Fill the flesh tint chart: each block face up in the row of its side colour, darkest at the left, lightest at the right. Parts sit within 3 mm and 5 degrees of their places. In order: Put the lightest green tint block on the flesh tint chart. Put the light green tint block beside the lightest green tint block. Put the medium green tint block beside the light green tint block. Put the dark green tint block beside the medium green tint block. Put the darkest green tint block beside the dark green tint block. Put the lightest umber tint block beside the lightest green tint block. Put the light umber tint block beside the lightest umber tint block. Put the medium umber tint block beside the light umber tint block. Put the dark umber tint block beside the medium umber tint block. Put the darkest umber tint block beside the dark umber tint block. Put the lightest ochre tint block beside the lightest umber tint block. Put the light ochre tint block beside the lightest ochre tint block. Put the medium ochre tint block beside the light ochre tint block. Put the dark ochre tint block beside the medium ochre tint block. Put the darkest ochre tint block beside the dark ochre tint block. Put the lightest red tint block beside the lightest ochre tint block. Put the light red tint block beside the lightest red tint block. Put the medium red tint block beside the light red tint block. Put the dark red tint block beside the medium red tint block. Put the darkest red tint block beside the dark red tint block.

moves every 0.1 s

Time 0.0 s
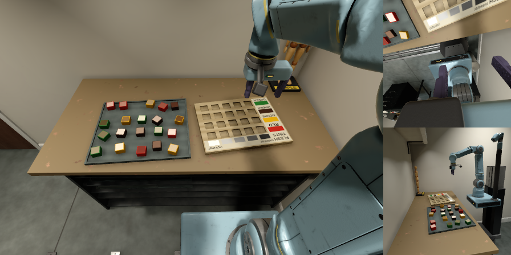C551 R542582346500600500600500501072e547513267

hold
B500504500
B500513500
B500526500
B501538501
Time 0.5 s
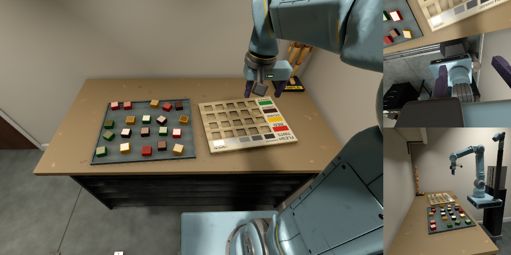C551 R542582346500600500600500501072e549513267

B501548501
B500555501
B501559501
B501561501
B500559501
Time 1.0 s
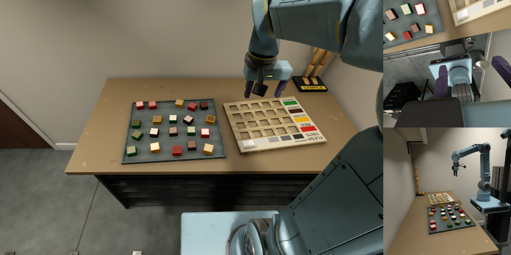C551 R543582346500600499600500501072e551513267

B501553501
B501546501
B501538501
B501526501
B500513500
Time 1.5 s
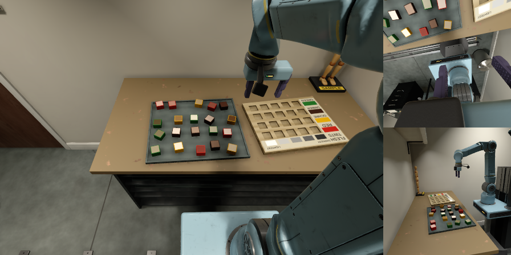C551 R543582346500600499600500501072e548513267

hold
hold
hold
hold
hold
R499501501500500500474
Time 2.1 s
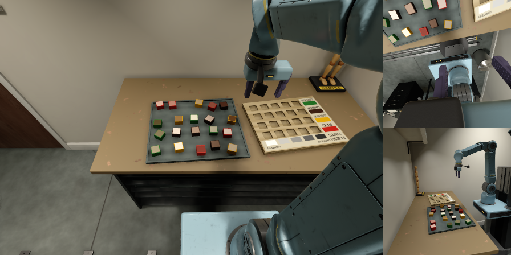C551 R542582346500600500600500501072e547513267

R493506507
R486512515
R479520524
R474526529
R471531531
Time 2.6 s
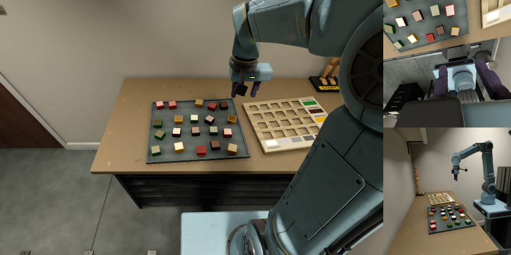C551 R534590356500600499600500501046e546514279

R470535532
R470536533501501500500
R471537532
R472537530
R472539530
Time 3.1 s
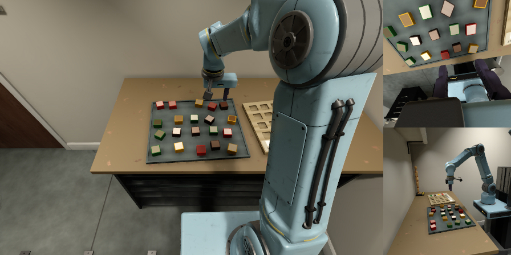C551 R518610373500600500600500501046e539522303

R474540529
R474542529500501500500
R475544528
R478544525
R482543521
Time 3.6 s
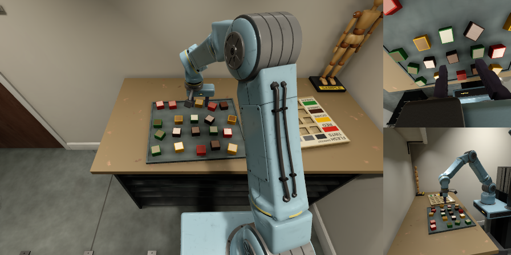C551 R505633388501600499600499500046e530537325

R486539516
R491532510501501501500
R496523505
R500511501
R500504500
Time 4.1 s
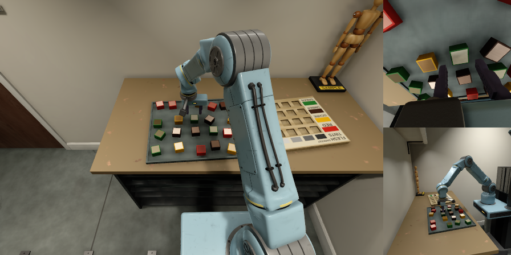C551 R500648393500600500600500499046e526547334

hold
hold
hold
R502509499
R504518498500499499500
R504520499
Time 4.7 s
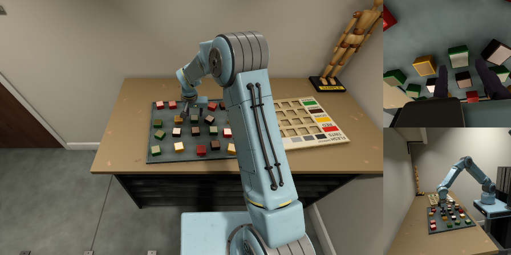C551 R501652392500600500600500500046e525548335

R501516499
R500512500
R500507500
R500503500
hold
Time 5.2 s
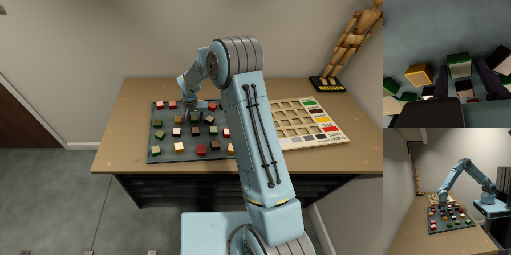C551 R502658392501600500600499500046e525551337

hold
R500500500500500500460
R500500500500500500460
R500500500500500500460
R500500500500500500460
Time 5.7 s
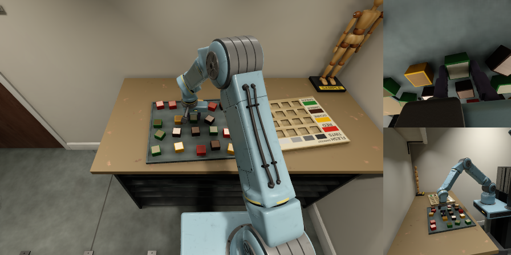C551 R501658392501600500600499500035e525551337

hold
hold
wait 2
R500489500
R502478500
R514473503
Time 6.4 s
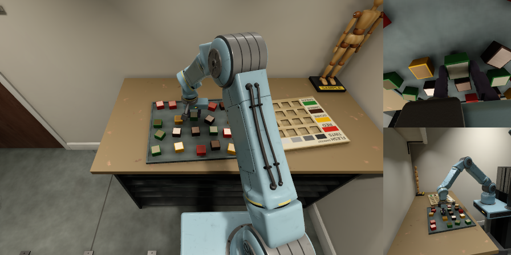C551 R502652392501600500600499500035e525548336

R527475507500499500500
R539481510500498500500
R547487511500497500500
R550492512500497500500
R551495512500497500500
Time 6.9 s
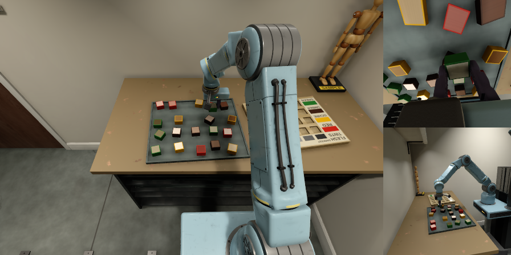C551 R526644398500600500600500504035e539544334

R552497512500498500500
R553497513500498500500
R552497512500497500500
R550497512500497500500
R551498512500497499500
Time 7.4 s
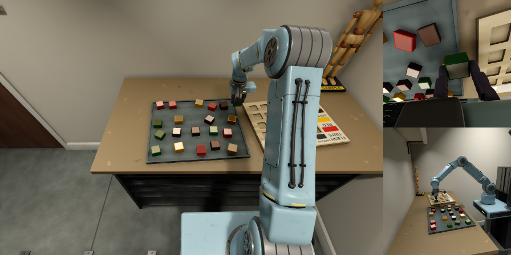C551 R554642404500600500600500509035e554545336

R551500512
R546504511500498500500
R539508509500497500500
R526511506
R516511504
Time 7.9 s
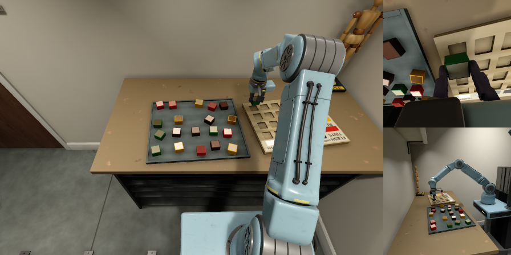C551 R574646409500600500599500513035e566552339

R506507502501499500500
hold
R500500500500500500500
hold
hold
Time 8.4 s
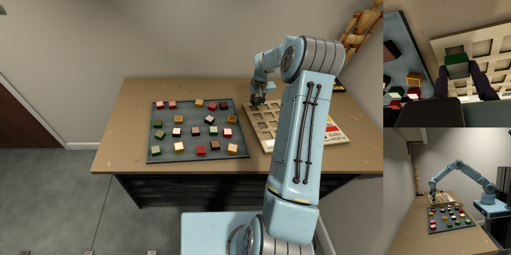C551 R575647409500600500599500514035e567553340

R500511499500501499500
R501521498500501498500
R500520499
R500511500
R500507500
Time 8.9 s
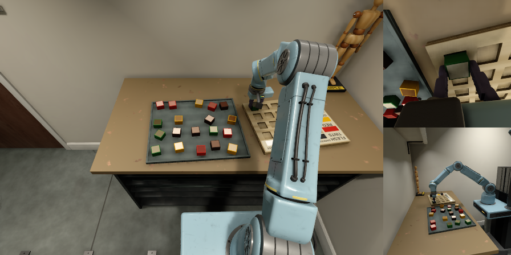C551 R575655409502600500599498513035e567556342

R500507500
R500506500
R500505500500500500511
R500503500
hold
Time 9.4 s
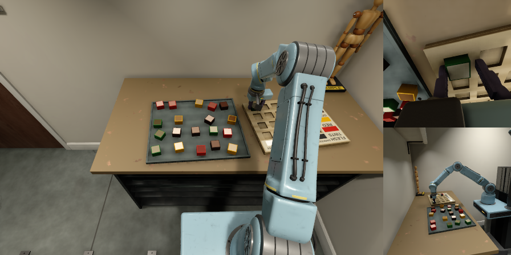C551 R575657409502600500599498513046e567557343

hold
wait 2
R499497500
R498492500
R498484500
R497479499
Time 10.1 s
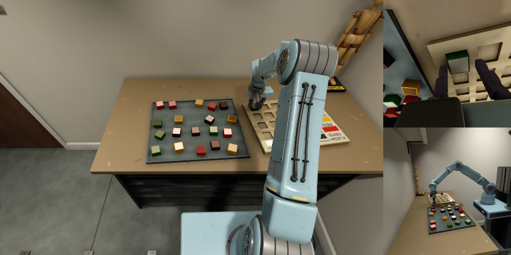C551 R575652409502600500599498513046e566555342

R488479492500501500500
R476481484
R466487477500502501500
R460492474500503501500
R458497472500503500500
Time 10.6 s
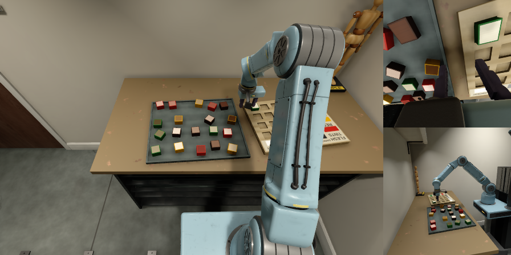C551 R558645398501600501600499509046e558544334

R458499472499503500500
R458500472499504501500
R458501472500504501500
R458501472500503501500
R459502473500503501500
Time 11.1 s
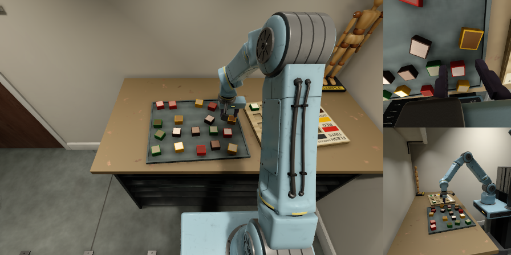C551 R535645383500600500600500503046e546536327

R464504476499503500500
R469505480499503500500
R478507486
R486508490500501501500
R493505495
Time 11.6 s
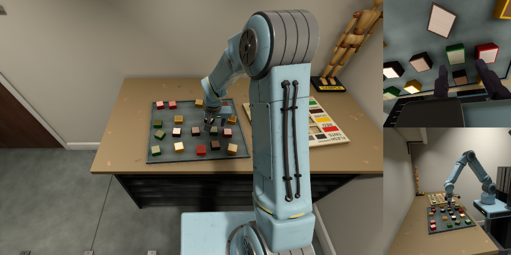C551 R523648374500600500600500499046e537535324

hold
hold
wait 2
R500509500
R500517500e500509511
R500519500e500510512
